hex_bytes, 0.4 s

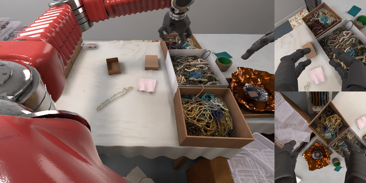R 357 223 274, 0 100 0, -70 0 72, 126, tips 18 -74 147, 18 74 147, -18 74 147, -18 -74 147. L 160 324 582, 14 87 46, 83 15 -53, 60, tips 18 42 147, 18 -34 147, -18 -34 147, -18 34 147. Camera 543, 0 77 64, 100 0 0

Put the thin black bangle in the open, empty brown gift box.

800800800800800800000800800800800800800800800800800800800A7EB4CA8991AA7F70FA298007AA8018008338018008338018007CD801
